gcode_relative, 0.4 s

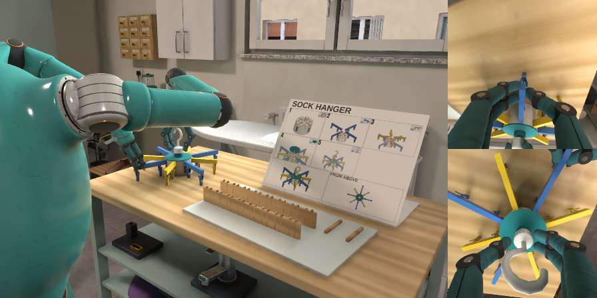R 521 -253 97, 1 1 -100, 26 96 1, 35, tips 0 -27 145, 12 26 147, -12 26 146. L 414 -140 56, 19 -29 -94, 72 69 -7, 6, tips 0 12 145, 12 -11 146, -12 -11 146. Base. Camera -675 -609 453, 95 15 -28, 16 -99 0

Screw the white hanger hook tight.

T1 G91 G1 X1.5 Y0.5 Z0.3 A-0.9 B-0.4 C46.2 S37.9
T2 G91 G1 X0.0 Y0.0 Z0.0 A0.0 B0.0 C0.0 S0.0
